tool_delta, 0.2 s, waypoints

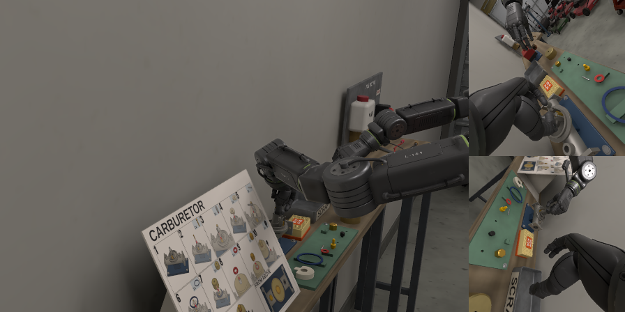R 324 521 1685, -32 90 29, -80 -9 -59, 59, tips 13 4 105, 20 76 105, 5 75 105, -8 34 55, -18 33 50. L 153 565 1493, -9 99 9, -48 3 -88, 6, tips 14 -26 90, 15 -54 91, 5 -36 62, -8 -34 55, -18 -33 50. Base. Camera 661, 1 27 96, 100 -5 0

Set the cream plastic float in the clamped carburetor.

R536551497499508486501t500499500i500500500m500500500r500500501l501500501 L510525472498496493512t499509501i499492500m500500500r500500500l500500500 B500500500
